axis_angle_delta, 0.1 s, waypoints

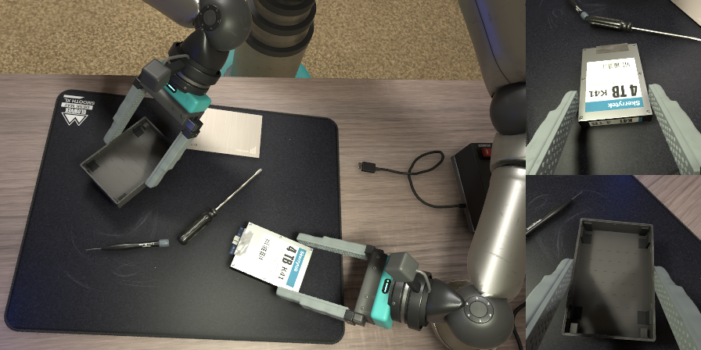R 447 68 42, 69 -5 -72, -7 -100 0, 77. L 409 339 34, 25 -80 -54, -95 -30 0, 69. Camera 584 301 632, -38 -13 -92, -63 76 16

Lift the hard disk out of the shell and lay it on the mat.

right position: 0.0 0.1 -1.6; rotation: 0.02 0.06 -1.00 6.8; gripper: 6.8
left position: 0.0 0.0 0.0; rotation: -0.96 -0.23 0.18 0.2; gripper: 6.0
